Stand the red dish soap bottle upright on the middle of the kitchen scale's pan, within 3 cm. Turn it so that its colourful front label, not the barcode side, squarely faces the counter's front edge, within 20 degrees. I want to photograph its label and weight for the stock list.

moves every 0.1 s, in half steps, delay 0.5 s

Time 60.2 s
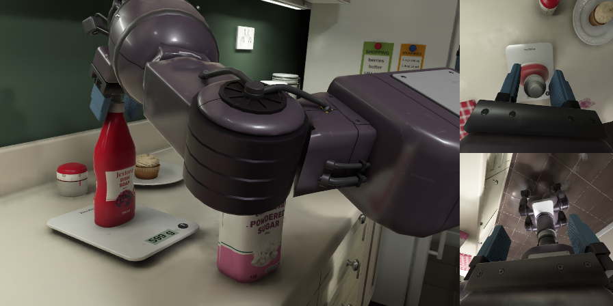C514 R632513478500600500598500519094e715482498 L453535432466586537573500568047e504523341

L528430470
L530428469
L525438473
L518456481
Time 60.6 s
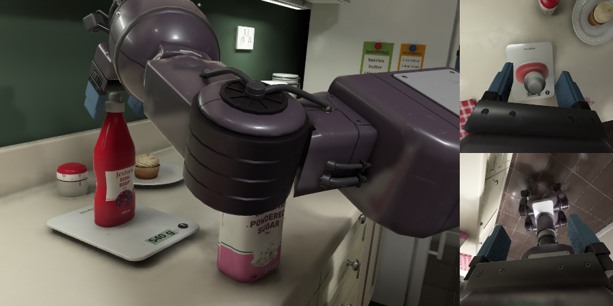C514 R632513478500600500598500519094e715482498 L454533431466586537573500568076e504522341

L508474490
L503490497
hold
L500500500
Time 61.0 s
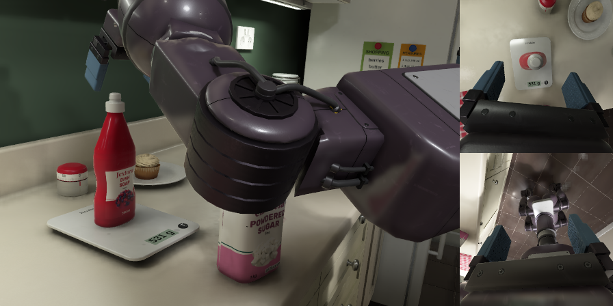C514 R632513478500600500598500519094e715482498 L459519425466586537573500568094e505521339

hold
hold
hold
hold
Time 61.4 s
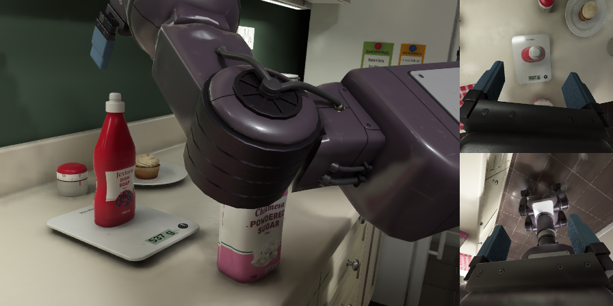C514 R632513478500600500598500519094e715482498 L462513422466586537573500568094e505520339

hold
hold
hold
hold
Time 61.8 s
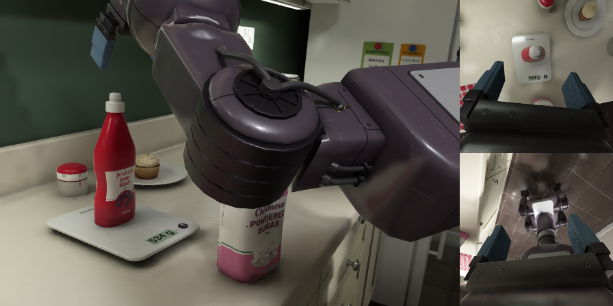C514 R632513478500600500598500519094e715482498 L462513422466586537573500568094e505520339

hold
hold
hold
hold
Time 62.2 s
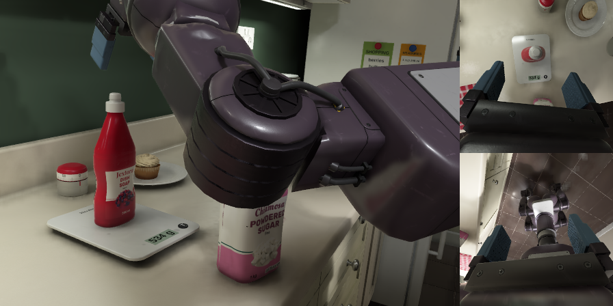C514 R632513478500600500598500519094e715482498 L462513422466586537573500568094e505520339

hold
hold
hold
hold
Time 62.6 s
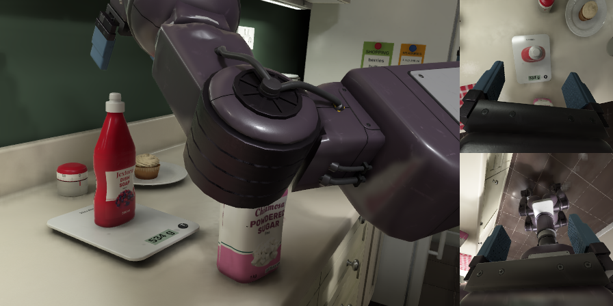C514 R632513478500600500598500519094e715482498 L462513422466586537573500568094e505520339

done
